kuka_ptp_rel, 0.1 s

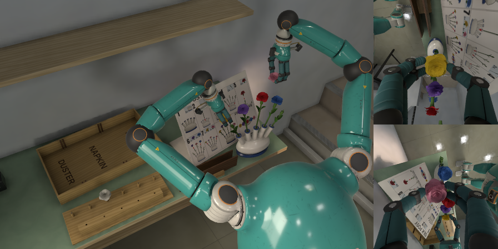R joints 155 62 -90 74 -56 111 50, 500 -170 380, 0 0 -100, -100 1 0, 37, tips 0 -28 145, 12 25 146, -12 28 146. L joints 128 71 -69 107 -58 78 71, 460 62 259, 2 -43 -90, 100 4 1, 38, tips 0 29 145, 12 -27 146, -12 -24 146. Torso joints 378. Base. Camera -406 506 1159, 68 -22 -70, -32 -95 -1

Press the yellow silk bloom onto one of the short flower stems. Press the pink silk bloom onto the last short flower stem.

R: PTP_REL {A1 -0.42, A2 1.33, A3 0.24, A4 1.38, A5 0.24, A6 -0.76, A7 0.16}
R: GRIP(22.4)
L: PTP_REL {A1 0.11, A2 -0.64, A3 -0.24, A4 0.09, A5 -0.44, A6 -0.20, A7 0.57}
L: GRIP(22.9)
